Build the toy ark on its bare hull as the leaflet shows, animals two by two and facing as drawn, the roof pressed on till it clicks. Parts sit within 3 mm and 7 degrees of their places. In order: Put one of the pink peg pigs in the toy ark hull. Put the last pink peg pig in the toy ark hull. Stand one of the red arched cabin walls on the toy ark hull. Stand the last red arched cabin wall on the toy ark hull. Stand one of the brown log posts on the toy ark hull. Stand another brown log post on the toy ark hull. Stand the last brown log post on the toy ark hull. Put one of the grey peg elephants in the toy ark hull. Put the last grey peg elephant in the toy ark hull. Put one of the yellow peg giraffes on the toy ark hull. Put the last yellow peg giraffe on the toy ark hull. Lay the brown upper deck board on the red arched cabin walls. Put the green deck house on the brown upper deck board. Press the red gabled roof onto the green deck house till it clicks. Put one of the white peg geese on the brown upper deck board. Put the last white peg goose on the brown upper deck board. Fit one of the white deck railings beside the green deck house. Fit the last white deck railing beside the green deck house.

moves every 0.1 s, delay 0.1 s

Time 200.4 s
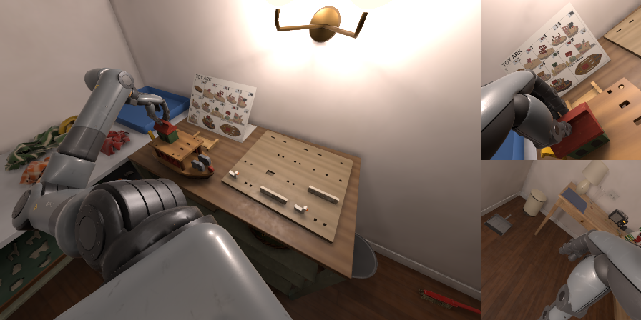C545 R645569201500600500586500449096t517487622i529606623m506607625r482607621e582526135 L425594397505600505447507415007t516466623i524442625m506442624r486457556e406581292 E552546

L500504499
L500504500
L500504500
L500504500
L500505500
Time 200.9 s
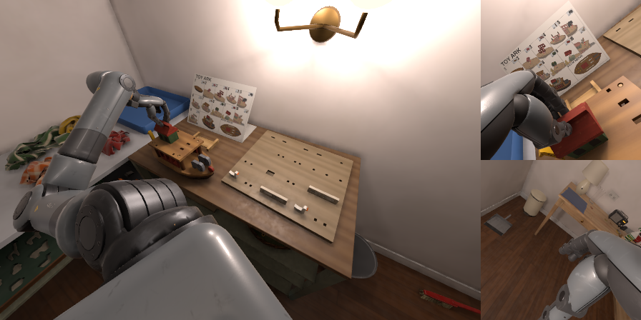C545 R645569201500600500586500449096t517487622i529606623m506607625r482607621e582526135 L425596397505600505447507415007t516466623i524442625m506442624r486457556e407582292 E552546

L499507500
hold
L500507500
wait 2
L500504500t503482494i499512495m500508496
L500502500t500501500i500501500m500501500
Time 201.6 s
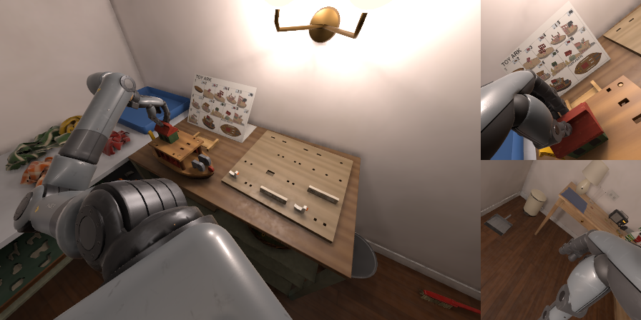C545 R645570201500600500586500449096t517487622i529606623m506607625r482607621e582526135 L425596397505600506447507415008t516466623i524442625m506442624r486457556e407582292 E552546

Li500499500m500499500
L499501500t500501500i500498500m500498500
Lt500501500i500498500m500498500
L500500500t500502500i500498500m500497500
Lt500504500i501494500m500496500r500501504
